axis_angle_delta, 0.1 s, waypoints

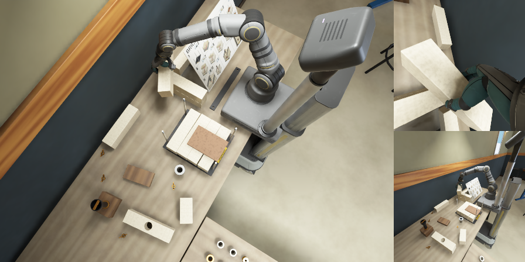R 485 185 217, -26 -23 -94, 80 50 -34, 53, tips 13 8 104, 18 73 105, 3 73 105. Base. Camera 62 610 1243, 14 -23 -96, -86 -51 0

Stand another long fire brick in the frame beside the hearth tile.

position: -6.9 9.6 0.0; rotation: 0.00 0.01 1.00 18.0; gripper: 3.8; thumb: 0.2 2.9 -0.5; index: -0.1 -2.2 -0.3; middle: 0.0 -1.2 -0.2
base: 0.0 0.0 0.0
